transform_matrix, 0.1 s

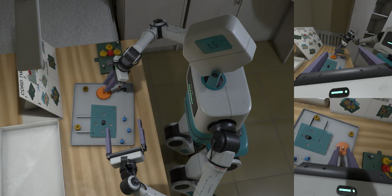R 498 -208 72, 46 6 -88, 11 -99 0, 28. L 437 108 259, 2 -99 -10, -94 -6 33, 128. Base. Camera 491 847 1814, -9 -49 -87, -99 10 5
right matrix: 0.878 0.113 0.465 0.498 0.098 -0.994 0.057 -0.208 0.468 -0.005 -0.883 0.072; gripper: 0.028
left matrix: 0.337 -0.941 0.022 0.437 -0.089 -0.055 -0.994 0.108 0.937 0.333 -0.103 0.259; gripper: 0.128
base: 0.000 0.000 0.000

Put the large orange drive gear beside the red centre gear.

right matrix: 0.878 0.113 0.465 0.510 0.098 -0.994 0.058 -0.206 0.468 -0.005 -0.884 0.055
left matrix: 0.337 -0.941 0.024 0.437 -0.089 -0.058 -0.994 0.108 0.937 0.333 -0.103 0.259
